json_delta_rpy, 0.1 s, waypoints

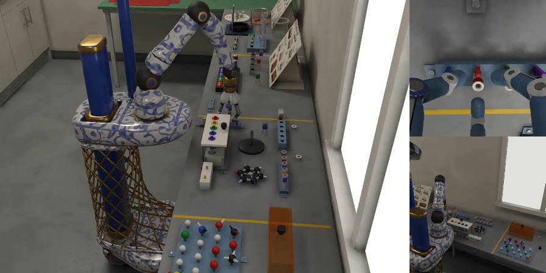R 389 194 51, -1 0 -100, -87 49 1, 35, tips 0 -25 147, 23 13 146, -22 13 146. Base. Camera 520 -1665 1173, -11 83 -55, 99 12 -1

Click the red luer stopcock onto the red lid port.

{"arm": {"position": {"x": -0.3, "y": 0.1, "z": -8.2}, "rotation": {"roll": -0.1, "pitch": -0.2, "yaw": -0.1}, "grip": 0.21, "thumb": {"thumb_x": 0.0, "thumb_y": 3.2, "thumb_z": 0.0}, "index": {"index_x": -3.0, "index_y": -1.5, "index_z": 0.0}, "middle": {"middle_x": 2.8, "middle_y": -1.4, "middle_z": 0.1}}, "base": {"forward": -0.4, "left": -0.3, "turn_left": 0.0}}
